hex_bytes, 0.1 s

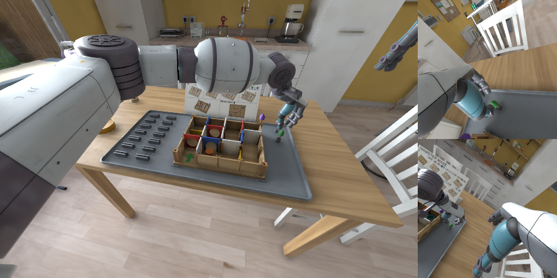R 449 108 345, 0 100 0, 21 0 98, 119, tips 21 -14 152, 30 130 154, 6 130 155. L 325 365 500, 0 100 -1, -92 0 -39, 30, tips 22 -33 153, 30 -83 155, 6 -83 155. Base. Head 12 42. Camera 475, 0 67 74, 100 0 0

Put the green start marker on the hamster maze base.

8008008008008008000008008008008008008008008008007FC7FF868800800800BEA800800800800800800800800800800800800800800
